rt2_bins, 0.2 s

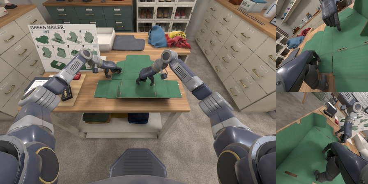R 551 -45 13, 1 0 -100, 6 100 0, 44, tips 15 6 120, 15 87 121, 6 44 74, -10 40 66, -21 39 59. L 646 173 -1, 5 -10 -99, -42 90 -11, 29, tips 16 -16 107, 16 -78 108, 7 -44 74, -10 -40 66, -21 -39 60. Base. Head 0 54. Camera 104 0 542, 59 0 -81, 0 -100 0

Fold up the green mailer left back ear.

0 128 128 128 128 128 128 138 127 128 128 128 128 128 128 128 128 128 128 128 128 128 128 128 121 130 128 128 128 178 128 128 128 128 128 128 128 128 128 128 128 128 128 128 128 128 128 128 128 128
